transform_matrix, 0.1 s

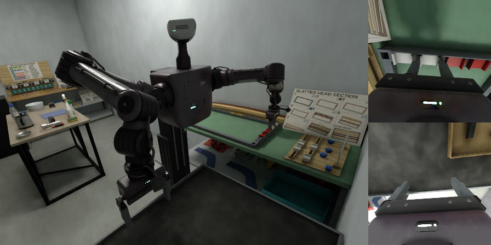R 387 -476 1042, 0 0 -100, 0 -100 0, 110. L 280 577 845, -1 -1 -100, 0 -100 1, 46. Base. Camera 732 -625 1441, -69 60 -40, 68 72 -9
right matrix: 1.000 0.000 -0.002 0.387 0.001 -1.000 0.001 -0.476 -0.002 -0.001 -1.000 1.042; gripper: 0.110
left matrix: 1.000 0.002 -0.007 0.280 0.002 -1.000 -0.010 0.577 -0.007 0.010 -1.000 0.845; gripper: 0.046
base: 0.000 0.000 0.000

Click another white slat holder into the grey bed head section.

right matrix: 1.000 0.000 -0.001 0.387 0.000 -1.000 0.001 -0.476 -0.001 -0.001 -1.000 1.042
left matrix: 1.000 0.004 -0.006 0.280 0.004 -1.000 -0.008 0.577 -0.006 0.008 -1.000 0.846; gripper: 0.057
